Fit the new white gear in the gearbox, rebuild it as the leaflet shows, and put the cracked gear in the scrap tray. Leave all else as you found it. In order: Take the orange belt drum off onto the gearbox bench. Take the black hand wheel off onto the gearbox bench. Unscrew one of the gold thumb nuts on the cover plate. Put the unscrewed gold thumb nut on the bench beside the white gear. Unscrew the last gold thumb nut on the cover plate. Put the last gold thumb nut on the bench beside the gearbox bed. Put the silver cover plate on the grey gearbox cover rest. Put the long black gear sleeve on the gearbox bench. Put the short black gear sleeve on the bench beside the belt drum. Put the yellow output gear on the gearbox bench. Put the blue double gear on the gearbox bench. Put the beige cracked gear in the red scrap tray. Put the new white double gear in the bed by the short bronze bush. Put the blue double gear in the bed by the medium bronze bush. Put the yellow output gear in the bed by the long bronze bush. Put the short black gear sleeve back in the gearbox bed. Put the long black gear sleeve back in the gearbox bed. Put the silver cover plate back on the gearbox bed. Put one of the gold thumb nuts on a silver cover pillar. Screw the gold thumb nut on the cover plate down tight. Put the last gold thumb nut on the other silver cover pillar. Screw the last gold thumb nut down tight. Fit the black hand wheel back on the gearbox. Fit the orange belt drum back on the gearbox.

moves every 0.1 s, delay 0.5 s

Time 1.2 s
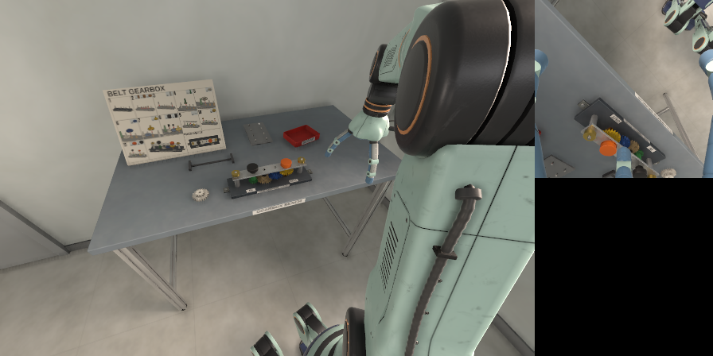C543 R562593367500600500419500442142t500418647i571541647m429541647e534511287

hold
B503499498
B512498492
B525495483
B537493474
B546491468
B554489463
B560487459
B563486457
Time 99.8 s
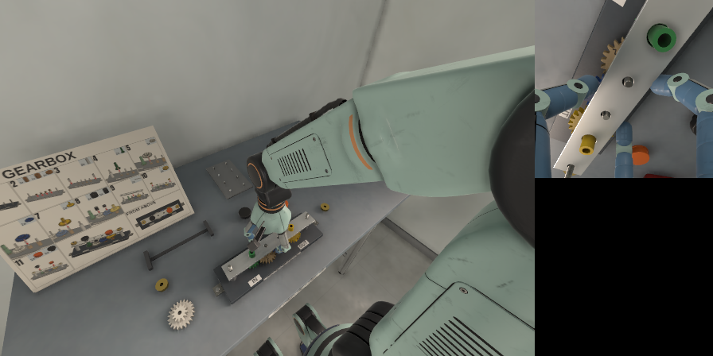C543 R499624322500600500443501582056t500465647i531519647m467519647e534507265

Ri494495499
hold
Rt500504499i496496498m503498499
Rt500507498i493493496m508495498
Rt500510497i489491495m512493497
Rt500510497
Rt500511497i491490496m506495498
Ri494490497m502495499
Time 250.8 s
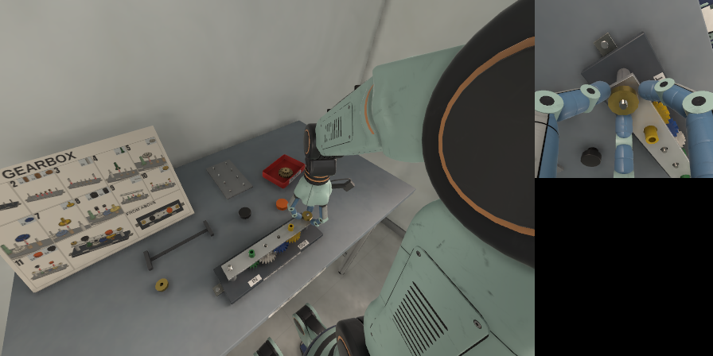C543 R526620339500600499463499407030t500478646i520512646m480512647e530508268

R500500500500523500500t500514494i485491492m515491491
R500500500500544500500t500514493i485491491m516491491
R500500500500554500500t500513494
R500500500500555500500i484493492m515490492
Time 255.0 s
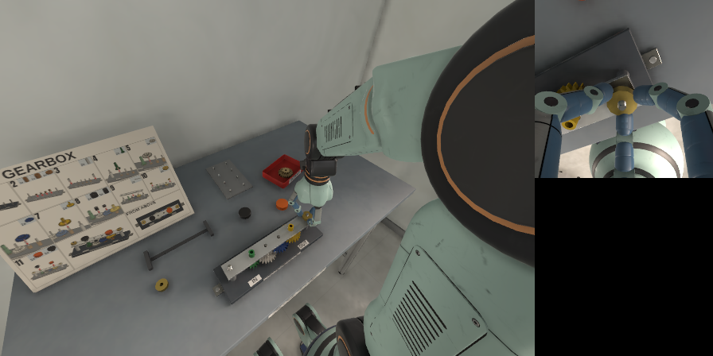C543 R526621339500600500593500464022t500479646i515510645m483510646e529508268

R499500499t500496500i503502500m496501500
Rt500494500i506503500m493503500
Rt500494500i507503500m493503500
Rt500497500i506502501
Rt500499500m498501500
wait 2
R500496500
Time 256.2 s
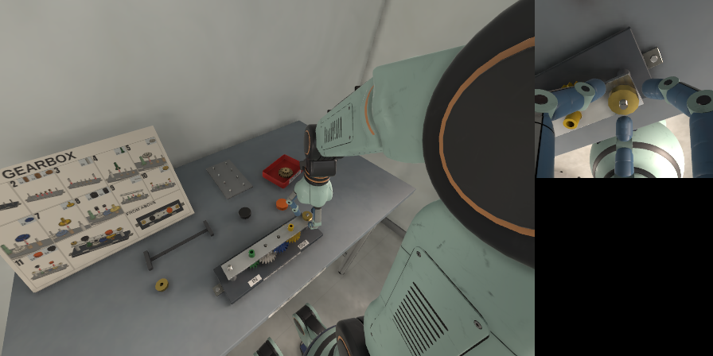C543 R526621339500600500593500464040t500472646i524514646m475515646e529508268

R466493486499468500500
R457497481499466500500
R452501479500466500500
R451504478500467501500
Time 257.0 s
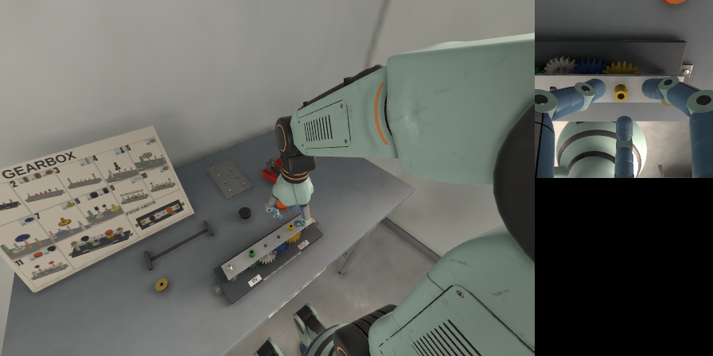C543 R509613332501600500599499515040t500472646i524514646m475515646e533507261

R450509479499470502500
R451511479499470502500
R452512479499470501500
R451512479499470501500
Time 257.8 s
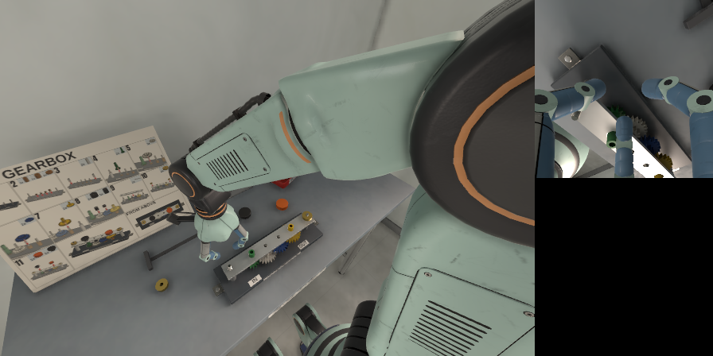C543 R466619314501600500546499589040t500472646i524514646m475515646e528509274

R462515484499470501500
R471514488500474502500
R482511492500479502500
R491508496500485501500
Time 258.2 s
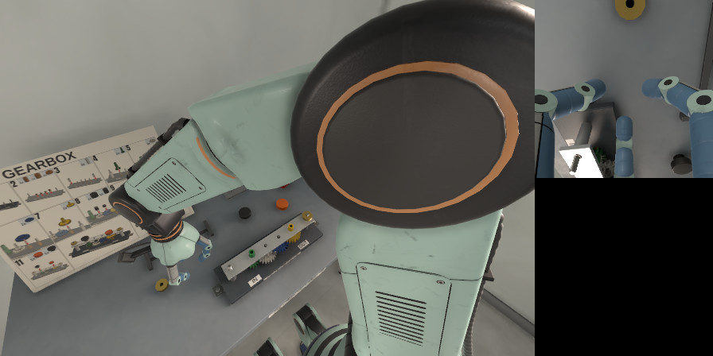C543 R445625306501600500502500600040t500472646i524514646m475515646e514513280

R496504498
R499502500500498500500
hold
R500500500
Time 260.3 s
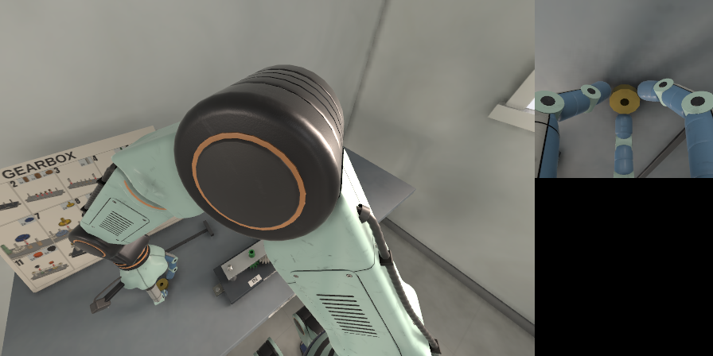C543 R429636299500600499452501587029t500478646i520511646m479512646e496521283

Rt500513493i483490490m516491491
Rt500512494i484490491
hold
Rt500508496i488492494m511494495
Rt500508497i489493495m510495496
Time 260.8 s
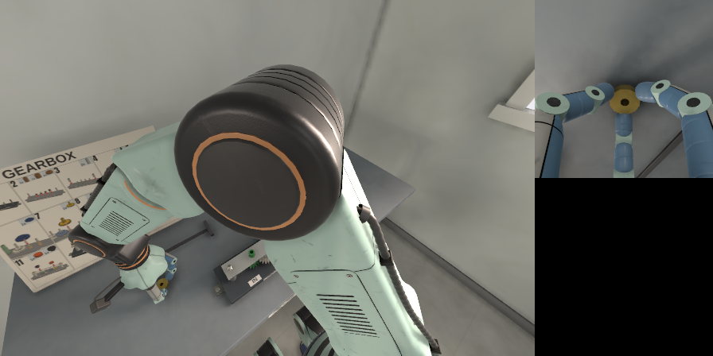C543 R429636299500600499452501587024t500481647i518511647m482511646e496521283

hold
hold
R500498500
R501494500500498500500
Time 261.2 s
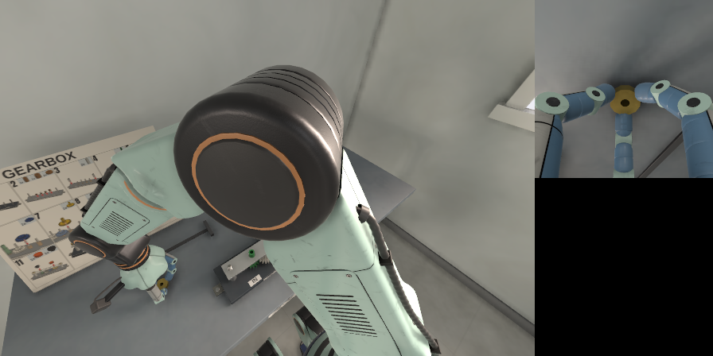C543 R429637299500600499452501587023t500482646i517510646m482510646e496521283

R506487501500485501500
R513481501500470501500
R521479502500462500500t500509496i488493494m511494495
R526479503501460500500t500510495i486492493m512493494
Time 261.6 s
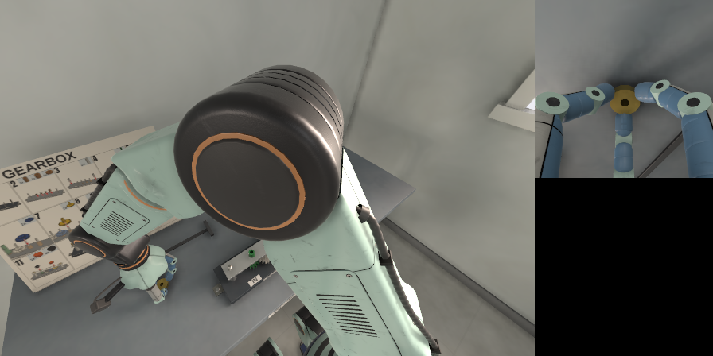C543 R429637299500600499452501587023t500481646i518510646m482510646e496521283

R530480503500459500500t500512495i485491492m514492493
R532481503500459499500t500512494i484490491m515492492
R532482503500458499500
R532483503500459499500
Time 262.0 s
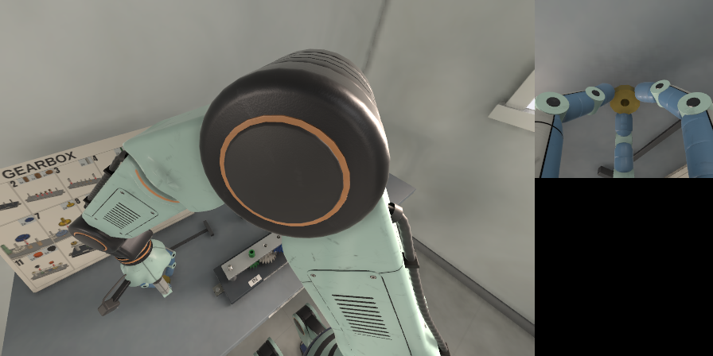C543 R433630300500600499428500569023t500481646i518510646m482510646e501518282

R533485503500459500500
R533486503500458500500
R532487503500458499500
R531489503501459499500
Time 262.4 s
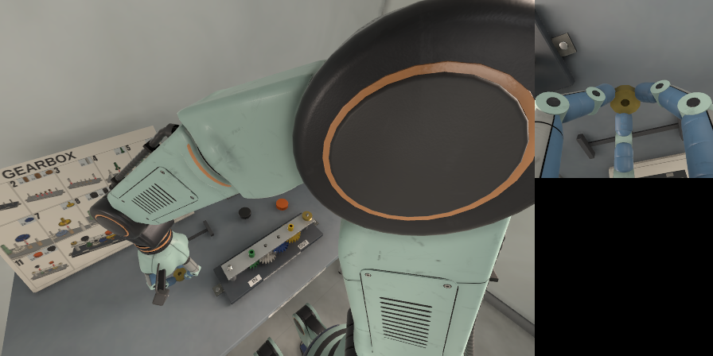C543 R446622301500600499401500515023t500482646i518510646m483510646e514513279

R528492503501459499500
R525496502500460499500
R517501502500467499500
R509505501500476500500
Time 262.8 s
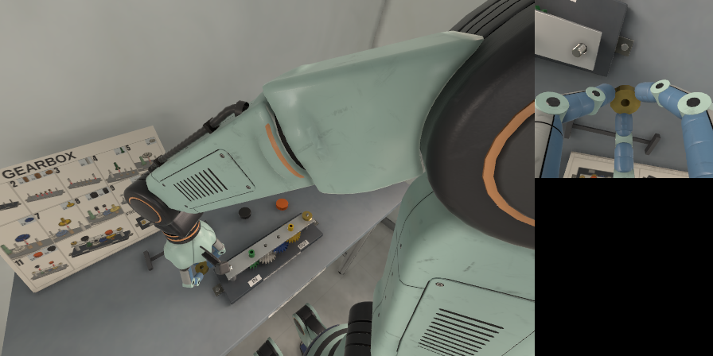C543 R460615302500600499411499454022t500482646i518510646m483510645e527509273

R504504500500487500500
hold
Rt500507497i488493494m509496496
hold
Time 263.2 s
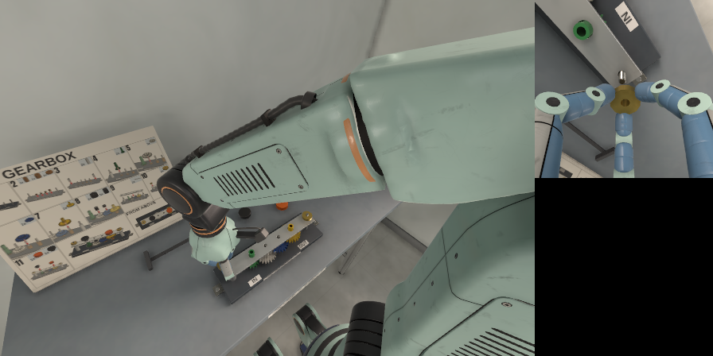C543 R472613303500600499452500412022t500482646i518510646m483510645e538507268

R500500501
R500500501500500499500t500508497
R500501501499500499500
R500503501499500499500
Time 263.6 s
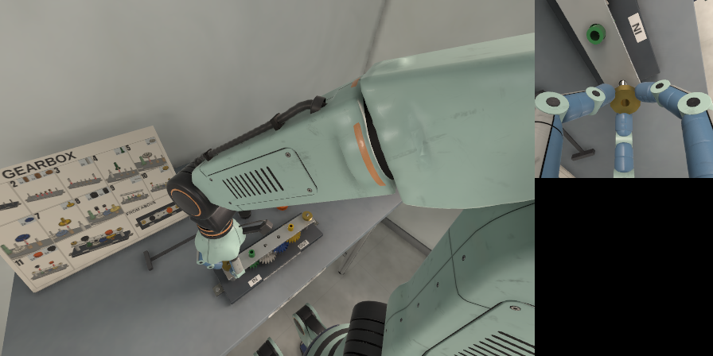C543 R473614303500600500467500406023t500482646i518510646m483510645e539507267

R500505501
R500505500
R500505500
R500505500
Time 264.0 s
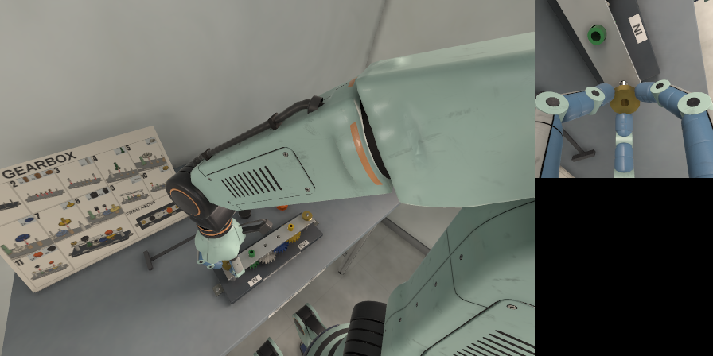C543 R473614303501600499467500406023t500481646i518510646m483510646e538507267

R500506500
R500506500
R500505500
hold
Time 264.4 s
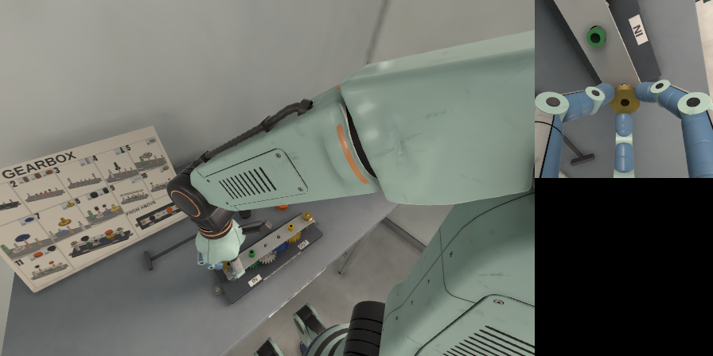C543 R473616303502600499467499406023t500481646i518510646m483510646e537507268

Rt500509496i487492493m510494495
Rm511494495
hold
R500501500500503500500
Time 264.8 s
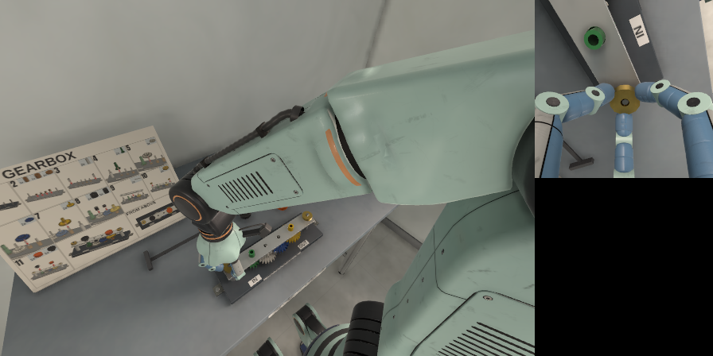C543 R473619303502600499467499406023t500481646i518510646m483510646e535507269

R500501500501521500500
R500500500501541500500
R500500500501550500500t500510495i484491491m512493494
R500501500500551499500t500512494i482491490m513492493
R500500500500552499500t500512495
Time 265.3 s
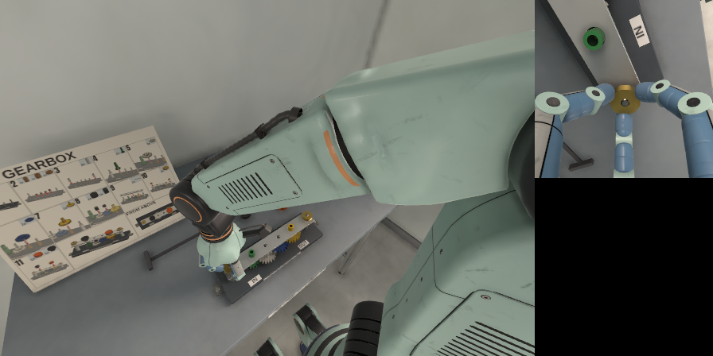C543 R473619303502600499466499406023t500482646i518510646m483510646e535507269

R500500500501552499500i483491491
R500500500501552500500
R500500500501552500500
R500500500501552500500
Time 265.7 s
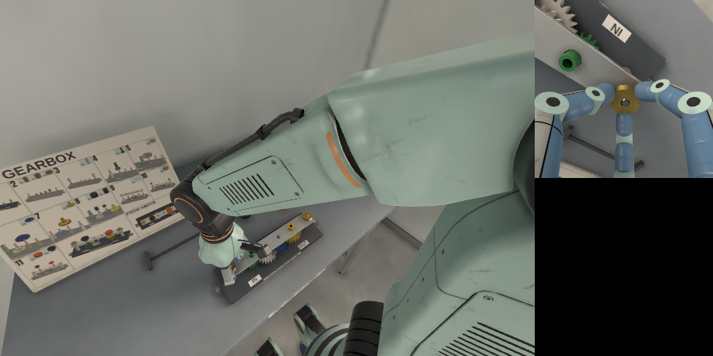C543 R473619303502600499420501440023t500481646i518510646m483510646e535507269

R499500500501551499500
R499500500501551499500
R499501500501551500500
R500500500501551500500
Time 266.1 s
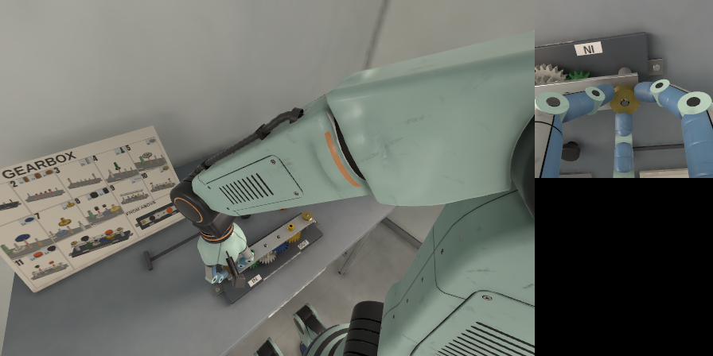C543 R474619303502600499401502515022t500481646i518510646m483510645e535507269

R500500501501551500500
R499501501501552500500
R499500501501552500500
R499500501501552499500
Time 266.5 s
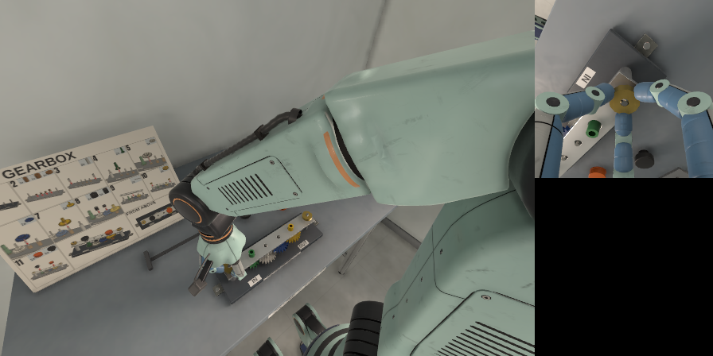C543 R474619303502600499439502580023t500481646i518509646m483509645e535507269

R499500501501552499500
R500500501501551500500
R500500501501552500500
R500500501501552499500
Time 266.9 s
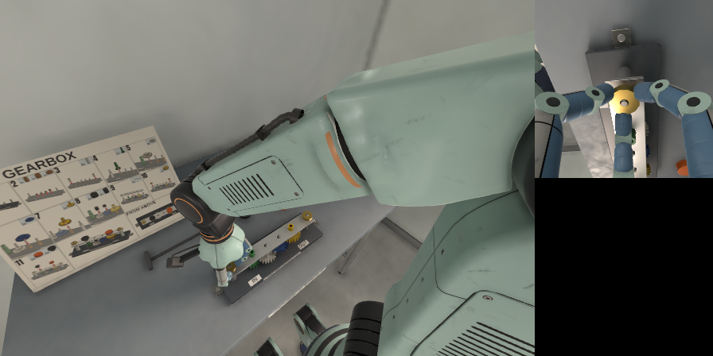C543 R474619303502600499512501599022t500481646i517509646m483509645e535507269

R500501501501552499500t500510495i488494494m511495495
R500501501501552499500t500503499i496498499m504498499
R500500501501548499500t500499500i501500500m499500500
R500500501501530499500t500496500i503501500m498501500
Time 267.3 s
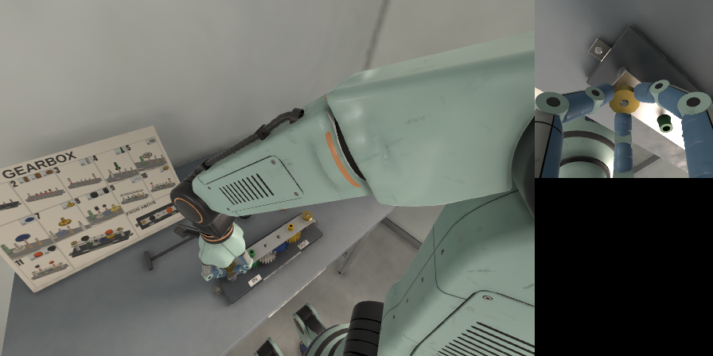C543 R474619303501600499578500563023t500481646i517510646m482509646e535507269

Rt500495500i504502500m496502500
R500501500500501500500t500493500i505503500m495503500
Rt500495500i503502500
R500500500500496500500t500498500m499501500
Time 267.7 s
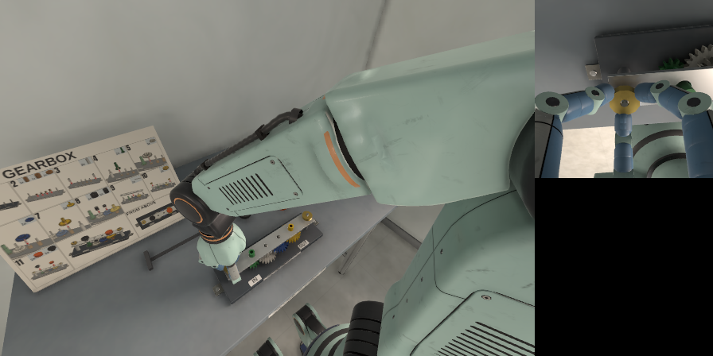C543 R473619303502600499600498490024t500481646i518510646m482510646e535507269

R500500500499477500500
R500500500499456501500
R500500500499446501500
R501500500499444501500
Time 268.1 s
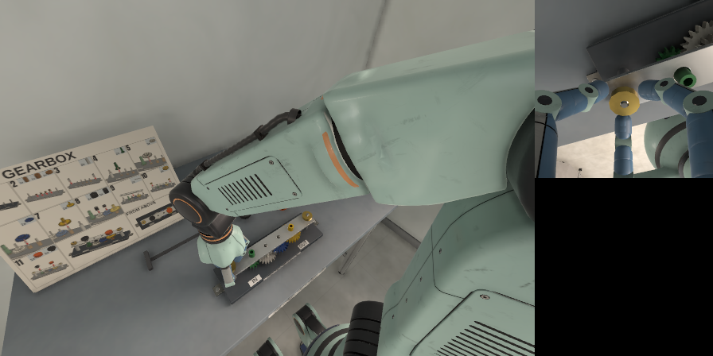C543 R473619303502600499596498473035t500474647i522512646m477513646e535507269

R500500500499444500500
R500500500499444500500
R500500500499444501500
R500500500499445501500
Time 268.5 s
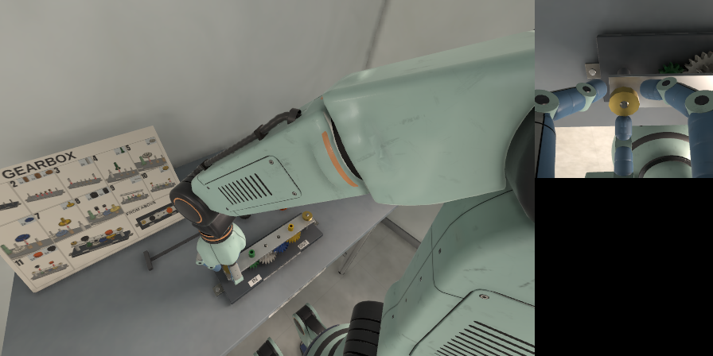C543 R473619303502600499599499517037t500473646i523513646m477513646e535507269

R500500500499445501500
R500500500499444501500
R500500500499444501500
R500500500499444500500
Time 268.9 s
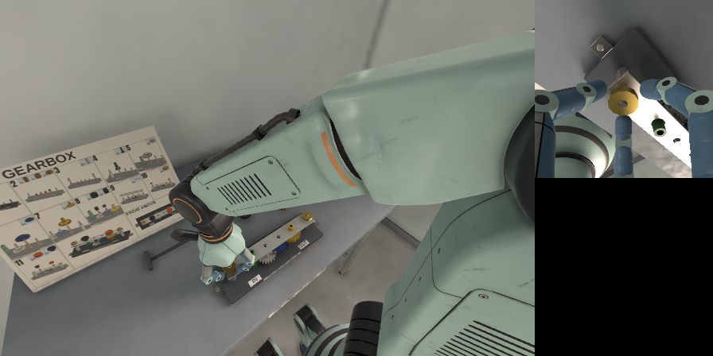C543 R473619303502600499553500585037t500473646i523513646m477513646e535507269

R500500500499445500500
R500500500499445501500
R500500500499444501500
R500500500499444500500
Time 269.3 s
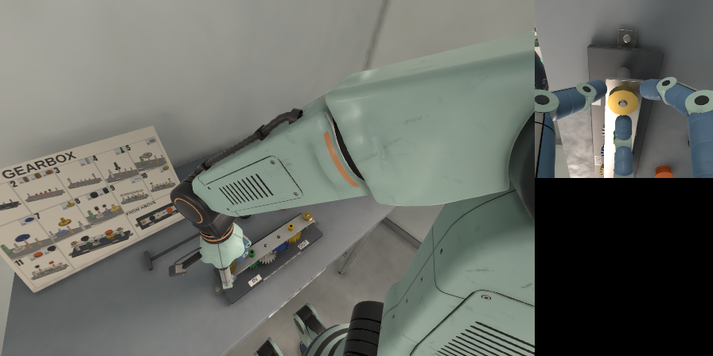C543 R473619303502600499474502596037t500473646i523513646m477513646e535507269

R500500500499444500500
R500500500499444501500
R500500500499445501500
R500500500500444501500
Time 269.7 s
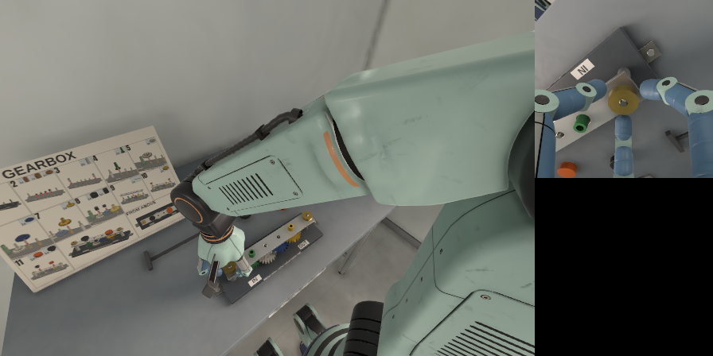C543 R473619303502600499411502545037t500473646i523513646m477513646e535507269

R500500500500444501500
R500500500499444500500
R500500500499444500500
R500500500499444501500
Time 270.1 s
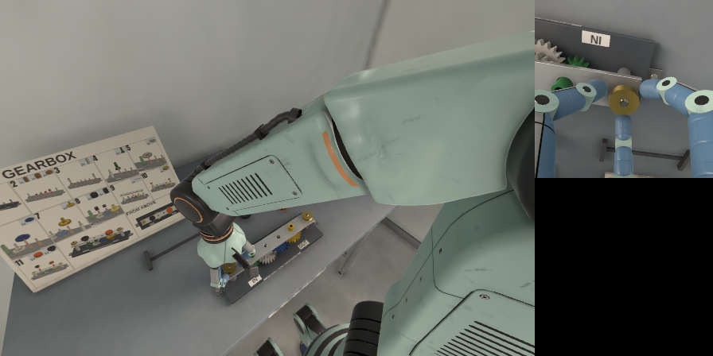C543 R473619303502600498407501464037t500473646i523513646m477513646e535507269

R500500500499444501500
R500500500499444501500t500505500i497498500m504498500
R500500500499444501500
R500500500500448501500t500505500i497498500
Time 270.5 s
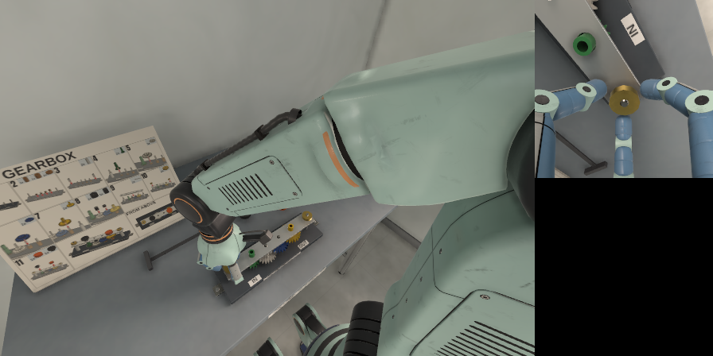C543 R473619303502600499464500407037t500473646i523513646m477513646e535507269

R500500500500468500500t500505500i496498500m504498500
R500500500500488500500t500505500
Rt500502500i499500500m504498500
Rt500503498i496498498m504498498
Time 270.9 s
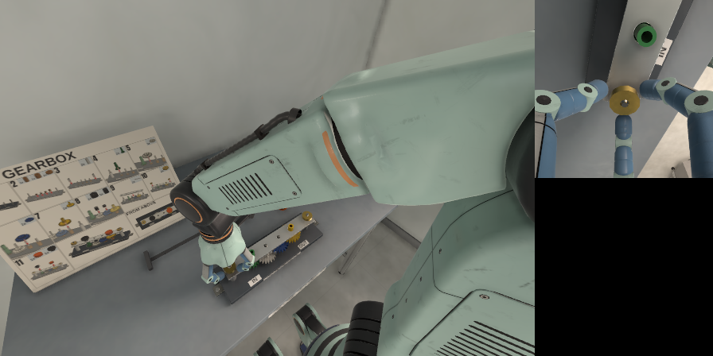C543 R473619303502600498545498411033t500476646i522512646m478512646e535507269

R500500500500505500500t500507496i490494495m510494495
R500500500500524500500t500509496i489493494m511494494
R500500500501544499500i489493495
R500500500501554499500i488494495m510493495
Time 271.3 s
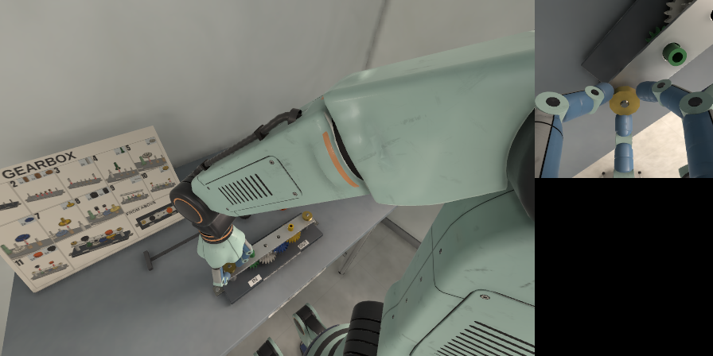C543 R473619303502600499576498435026t500480647i519511647m481511647e535507269

R500500500501556499500t500510496i487493494m512491494
R500499500501556500500t500511495i485492493m513490493
R500499500501555500500t500512494i484492492m514490492
R500500500501556499500
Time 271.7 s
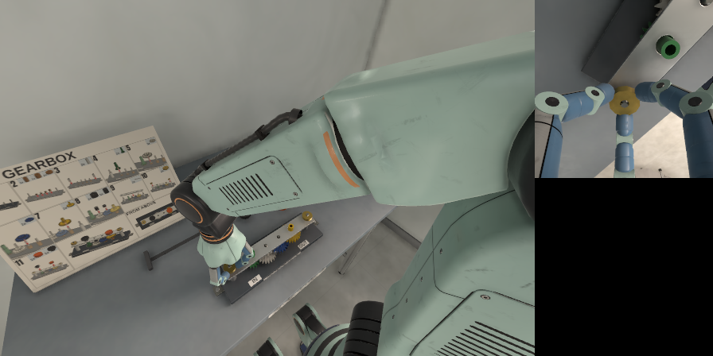C543 R473619303502600499559498419024t500481646i518510646m483511646e535507269

R500500501500556499500
R500499500500556499500
R500499500501555499500
R500500500501555499500
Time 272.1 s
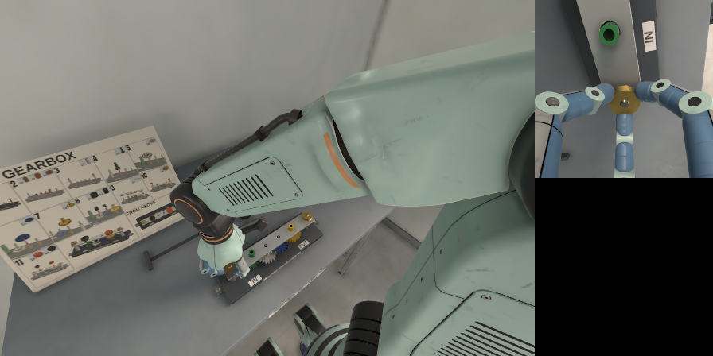C543 R473619303502600499480499402023t500481646i518510646m483511646e535507269

R500500500501556500500t500512495m512489493
R500499501501556500500
R500499501501556499500
R500500500501556499500
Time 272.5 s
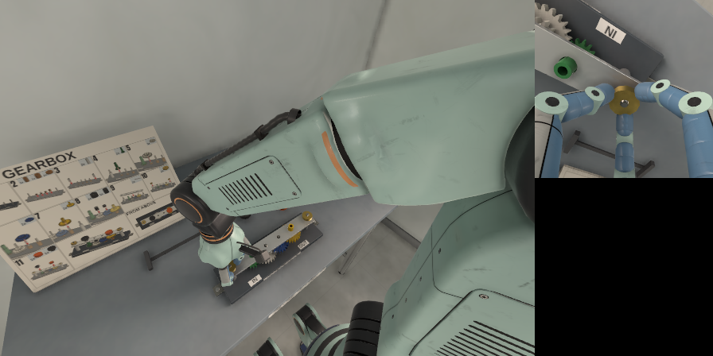C543 R474620303502600498414501449023t500481646i518510646m483511646e535507269

R500500500501556499500
R500499501501556499500
R500499501501556500500
R500500500501556500500
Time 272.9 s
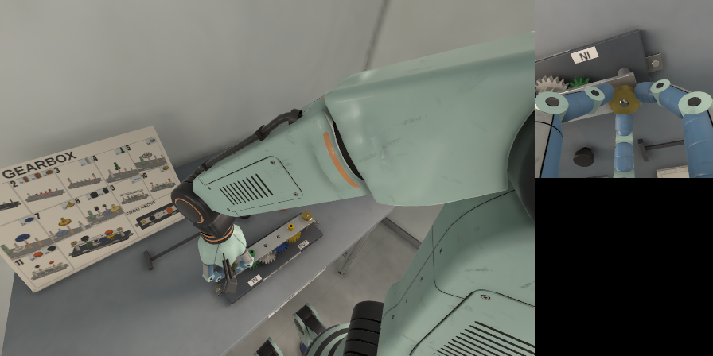C543 R474620303502600499405502530023t500481646i518510646m483510646e535507269

R500500500501556499500t500513494i486492493m513491493
R500499500501556499500
R500500500501556499500
R500500500501556500500
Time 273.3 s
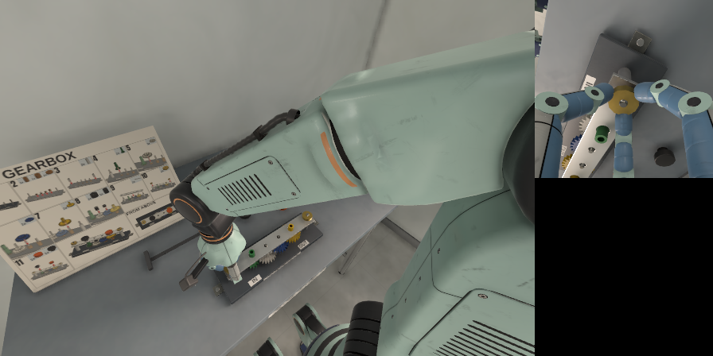C543 R474620303502600499459502591023t500480646i517509646m483509646e535507269

R500499500501555500500
R500500500501556499500
R500500500501556499500t500510496i490494495m510492495
R500499500501556499500t500503499i496498499m504497499
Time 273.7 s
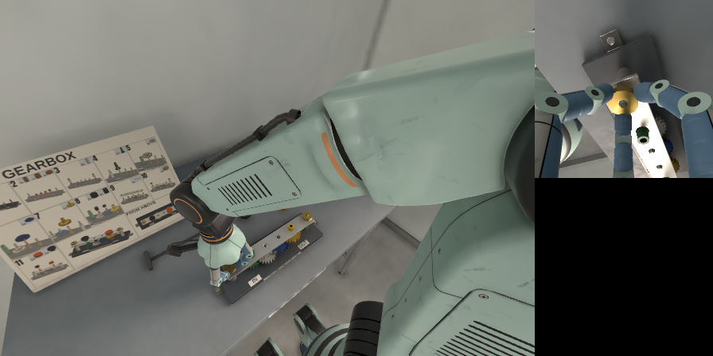C543 R474620303502600499540500592023t500481646i517509646m483509646e535507269

R500500500501552499500t500499500i501500500m499500500
R500500500501533499500t500497500i502501500m497501500
R500500500500512500500t500495500i504502500m496502500
Rt500494500i505504500m495502500
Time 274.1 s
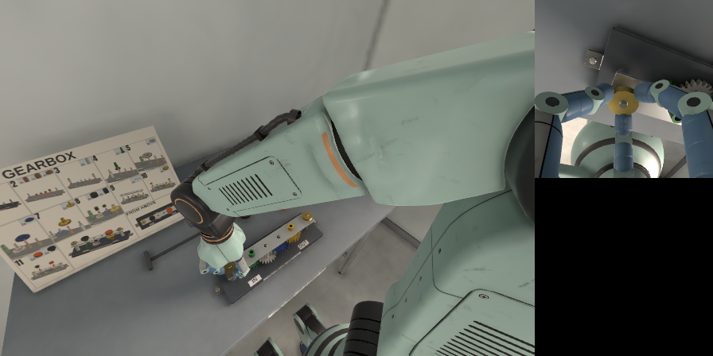C543 R473620303502600499595499532023t500481646i517510646m482510646e535507269

R500500500500500500500i503503500m497502500
Rt500498500
hold
R500500500500496500500
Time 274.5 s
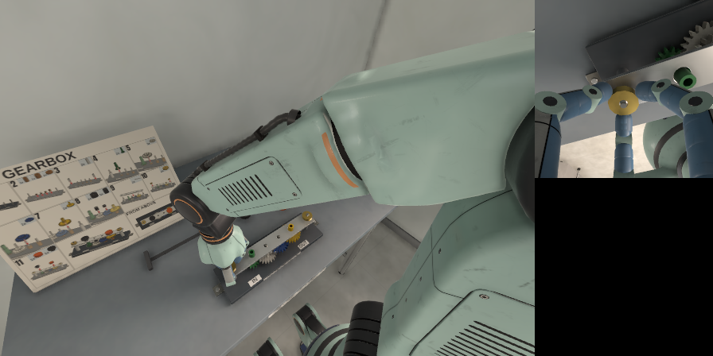C543 R474620303502600499596498473028t500478647i519510646m480511647e535507269

R500500500500477500500
R500500500499456501500
R500500500499446501500
R500500500499444501500
